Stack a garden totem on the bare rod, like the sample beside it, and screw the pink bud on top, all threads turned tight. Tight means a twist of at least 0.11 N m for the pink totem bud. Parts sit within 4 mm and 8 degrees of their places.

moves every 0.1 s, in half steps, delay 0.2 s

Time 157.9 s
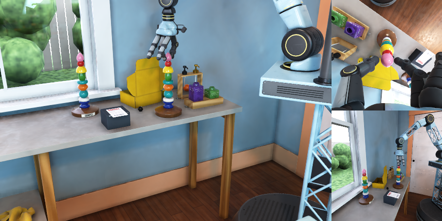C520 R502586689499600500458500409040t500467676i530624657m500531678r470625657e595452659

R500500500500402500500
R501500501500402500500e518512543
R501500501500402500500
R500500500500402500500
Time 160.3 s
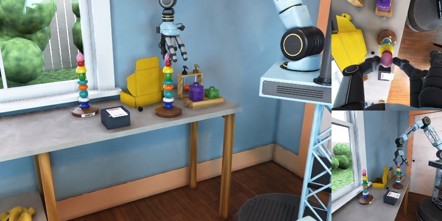C520 R502586688499600500528500404030t500472676i530611667m500525677r470612668e597455667

R501498499500598500500i500492505r500495503
R501498499500598500500i500492505r500495503
R501498499500598500500i500492504r500499501
R501498499500598500500i500494503r500498501
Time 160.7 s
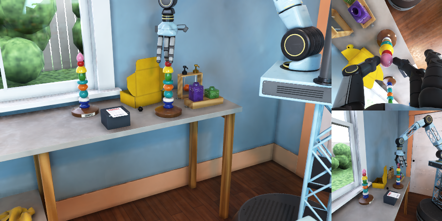C520 R502586688499600500469500405030t500472676i530603673m500525677r470605672e594453660

R502498496500598500500i500495502r500499500
R502498496500598500500i500496502r500500499
R502498496499598501500r500498501
R500498497499598501500r500495502
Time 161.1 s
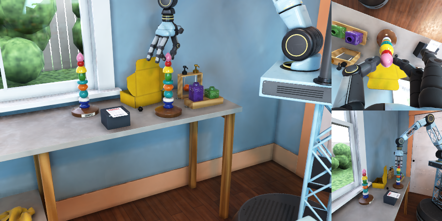C520 R502586688500600501415500447030t500472676i530596676m500525677r470603673e591452654

R500498497500598500500
R499498496500598500500r500496502
R500498494500598500500r500496502
R502498496500598500500
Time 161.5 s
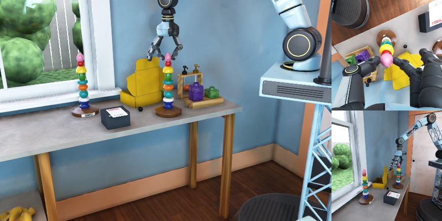C520 R502586689500600501402500521030t500472676i530594677m500525678r470598675e589451648

R499498496500598500500
R499498496499598501500
R499498496499598501500
R499498496500598500500
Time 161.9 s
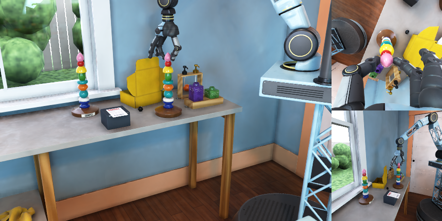C520 R502586689500600501432500573030t500472675i530594677m500526678r470595676e586451642

R496498496500598500500
R496498496500598500500
R497498497500598500500
R499498499500598500500
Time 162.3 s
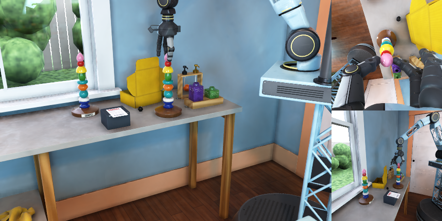C520 R502586688500600501494500600030t500472675i530594677m500526678r470595676e583452637

R497498497499598501500
R497498497499598501500
R497498497500598500500
R497498497500598500500
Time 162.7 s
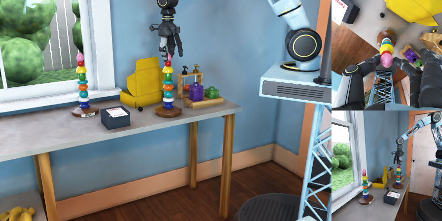C520 R502587688501600500566500575030t500472675i530594677m500526678r470595676e579453632

R496498498500598500500
R499498499499598501500
R499498499500600500500
R499498499500602500500
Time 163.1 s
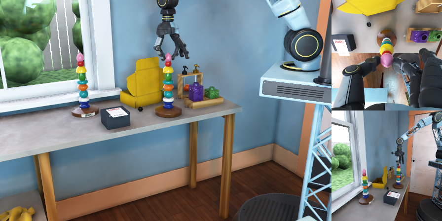C520 R502587688501600499597500525030t500473675i530594677m500526678r470595676e576454626

R499498499500592500500
R499498499501572501500
R499498499500544500500
R499498499500520500500
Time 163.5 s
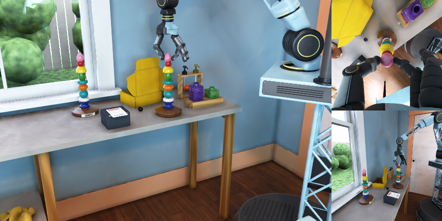C520 R502587688500600499593500463030t500473675i530594677m500526678r470595676e572456620

hold
hold
R499498499500500500500t500510497m500484495
R500498500500502500500t500503499m500494499
R501498499500500500500t500499500m500501500
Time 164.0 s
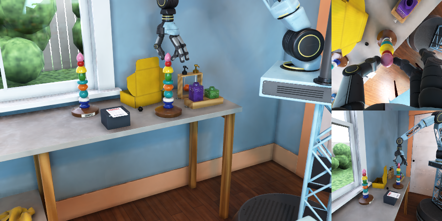C520 R502587688500600499589499454030t500473675i530594677m500526678r470595676e571457619

R501498499500496500500
R500500500500494500500t500499500
R500500500500490500500t500499500m500501500
R500500500500468500500t500497500m500503500
